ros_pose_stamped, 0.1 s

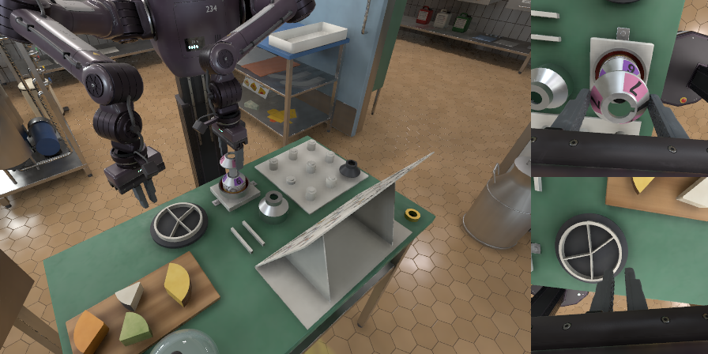R 549 -322 1008, 1 0 -100, 39 -92 1, 13. L 471 -71 985, 0 0 -100, -99 -17 0, 71. Base. Camera 1103 -301 1505, -66 36 -67, 48 88 0
right_pose: {position: {x: 0.5494, y: -0.3221, z: 1.0075}, orientation: {x: 0.980, y: 0.197, z: 0.004, w: 0.002}}
right_gripper: {position: 0.0129}
left_pose: {position: {x: 0.4707, y: -0.0711, z: 0.9853}, orientation: {x: 0.764, y: -0.645, z: 0.003, w: 0.001}}
left_gripper: {position: 0.0707}
base: {forward: 0.0000, left: 0.0000, turn_left: 0.000}

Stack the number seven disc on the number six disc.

right_pose: {position: {x: 0.5493, y: -0.3226, z: 1.0071}, orientation: {x: 0.981, y: 0.196, z: 0.003, w: 0.002}}
left_pose: {position: {x: 0.4707, y: -0.0717, z: 0.9591}, orientation: {x: 0.764, y: -0.646, z: 0.001, w: -0.004}}
left_gripper: {position: 0.0577}
base: {forward: -0.0001, left: 0.0000, turn_left: 0.000}
